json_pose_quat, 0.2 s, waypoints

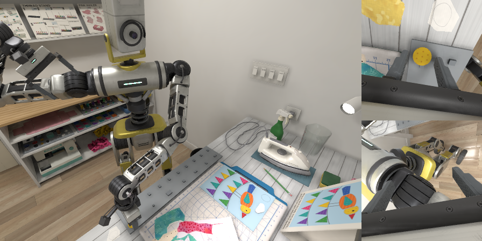R 127 -242 1264, -8 55 -83, 48 -71 -52, 110. L 432 -98 792, 0 0 -100, -92 -40 0, 50. Base. Camera 832 -7 1489, -81 24 -54, 29 96 -2
{"right": {"position": [0.127, -0.242, 1.264], "rotation": [0.287, -0.924, -0.249, -0.032], "gripper": 0.110}, "left": {"position": [0.432, -0.098, 0.792], "rotation": [0.002, 0.838, -0.546, 0.002], "gripper": 0.050}, "base": [0.000, 0.000, 0.000]}

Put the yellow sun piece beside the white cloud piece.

{"left": {"position": [0.432, -0.098, 0.783], "rotation": [0.001, 0.838, -0.546, 0.002]}}
